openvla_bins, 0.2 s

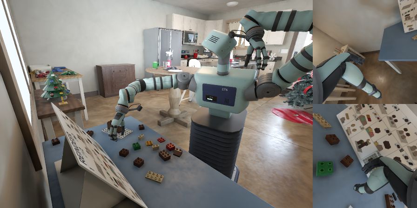R -183 157 718, -1 94 34, -44 31 -84, 42, tips 13 12 104, 20 66 106, 6 67 105. L 392 -156 600, 0 94 34, 2 -34 94, 81, tips 13 10 103, 18 -89 104, 3 -90 105. Base. Camera 1194, 0 -94 -34

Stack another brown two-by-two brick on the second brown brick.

145 144 102 129 124 126 132 128 128 128 128 128 128 128 128 128 128 128 128 128 128 128 255 128 128 128 128 128 128 128 128 128 128 128 128
